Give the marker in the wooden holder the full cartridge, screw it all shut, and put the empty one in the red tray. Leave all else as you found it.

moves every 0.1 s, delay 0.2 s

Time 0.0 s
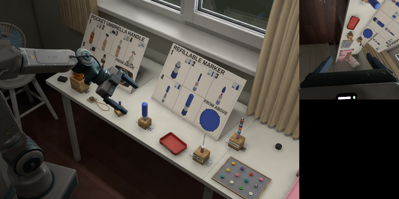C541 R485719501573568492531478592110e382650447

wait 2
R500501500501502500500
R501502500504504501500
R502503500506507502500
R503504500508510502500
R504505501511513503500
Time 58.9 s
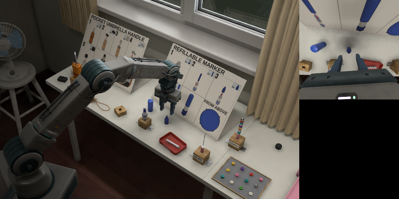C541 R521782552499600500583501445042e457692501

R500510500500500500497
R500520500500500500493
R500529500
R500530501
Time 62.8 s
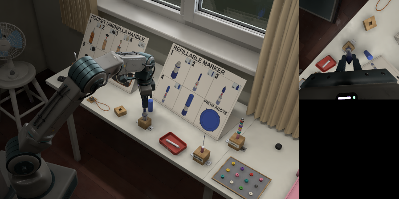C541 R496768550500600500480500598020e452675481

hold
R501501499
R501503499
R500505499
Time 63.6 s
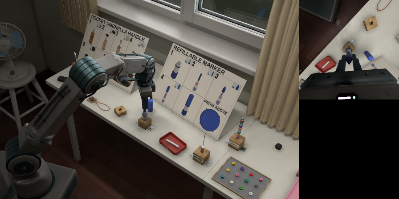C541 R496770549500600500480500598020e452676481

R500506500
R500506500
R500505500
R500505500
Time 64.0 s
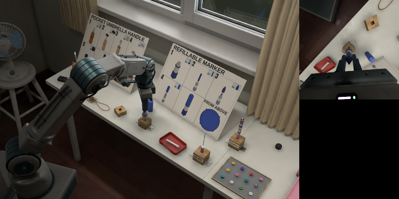C541 R496773549500600500480500598020e453677481

R500506500
R500506500
R500506500
R500506500
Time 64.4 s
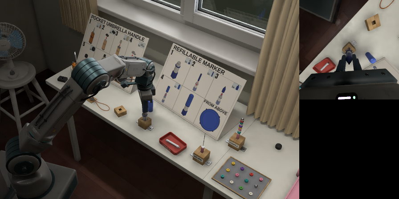C541 R496776549500600500480500598020e454678482

R500507501
R500500500
hold
hold
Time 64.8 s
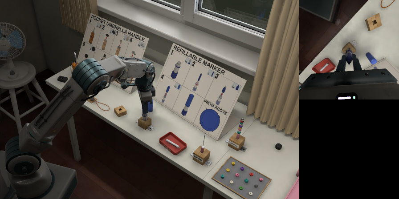C541 R496777549501600500480500598020e454678482

hold
hold
hold
R500500501500524500500
R500500501500548500500
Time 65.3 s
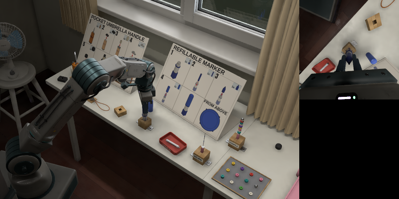C541 R496777549500600500480500598020e454678482

R500500501500560500500
R500500501501561500500
R500500501501561500500
R500500501501561500500
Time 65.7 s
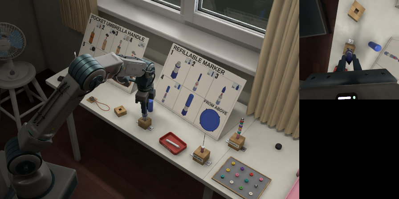C541 R496777549500600499553501585020e449676487

R500500502501561499500
R500500502501562499500
R501500502501562499500
R501500502502561499500
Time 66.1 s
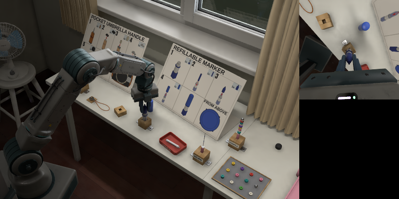C541 R496777549500600499599500514020e444674492

R501500502502561499500
R501500502501561499500
R501500501501561500500
R501500501501561500500
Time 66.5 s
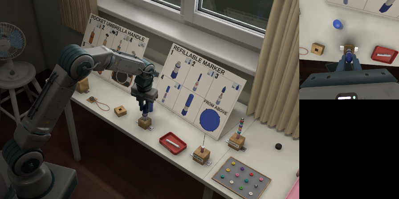C541 R496777549500600499574499433020e439674498

R501500501501562500500
R501500501501562500500
R501500501501561499500
R501500501501561499500
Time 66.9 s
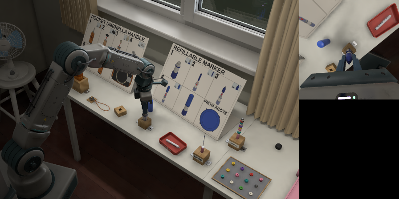C541 R496777549500600499496499400020e434674503

R501500501501561499500
R501500501501561499500
R501500501501561499500e491503511
R501500501501561499500
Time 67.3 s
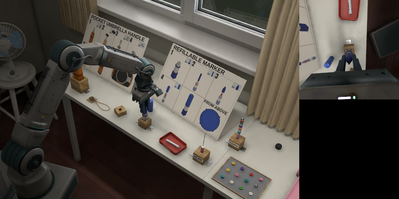C541 R496777549500600499428499430020e431675508

R501500500502561499500
R501500500501557499500
R501500500501537500500
R500500500500511500510
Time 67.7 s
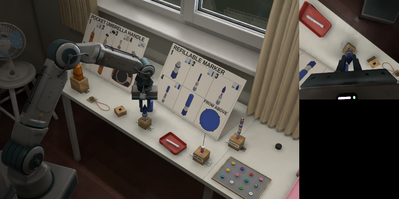C541 R496777549500600500402500519020e426678514

R500500500500478499500
R500500500500452499500
R500500499499439500500
R500500500499437500500
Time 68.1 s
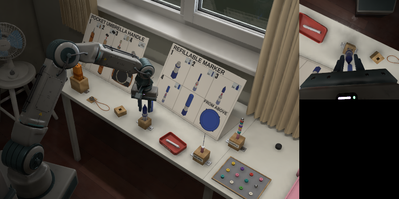C541 R496777549501600500400501499030e427677513

R500500500499437500500
R500500499500437500500
R500500500500437500500
R500499500499437500500
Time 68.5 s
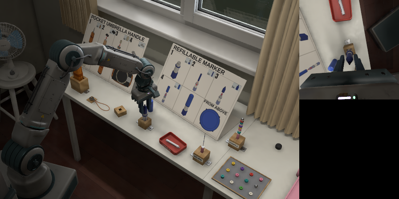C541 R496777549500600500430500428030e430675509

R500500500499437500500
R500500500499437500500
R500500500499438500500
R500500500499438500500
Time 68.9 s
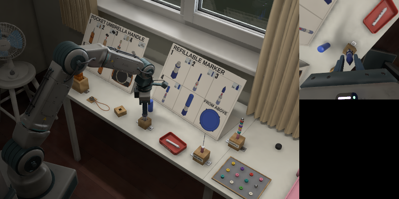C541 R496777549500600500524500403030e436674501

R500500500500437500500
R500500500500437500500
R500500500499437500500
R500500500499437500500
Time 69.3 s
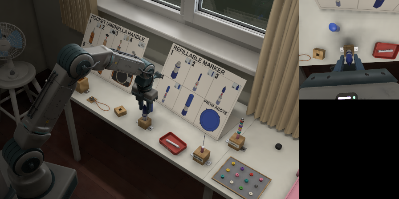C541 R496777549500600500591500458030e441674496

R500500500499437500500
R500500499499437500500
R500500500499437500500e515504485
R500500500500438500500
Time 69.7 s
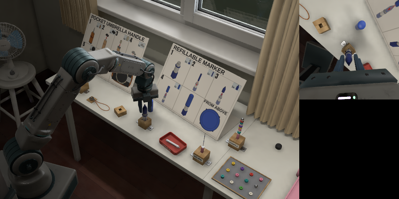C541 R496777549500600500594500535030e445674492

R500500500500438500500
R499500500499441500500
R500500500499462500500
R500500500500485500500
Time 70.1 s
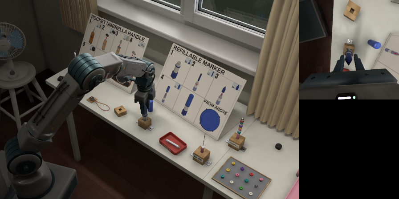C541 R496777549500600500532500595030e450676486

hold
hold
R500500500500525500486
R500500500501550500500
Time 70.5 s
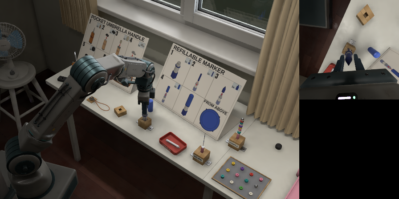C541 R496777549500600500509500600030e452677484

R500500501501562500500
R500500501501563500500
R500500501501564500494
R500500502501564500500
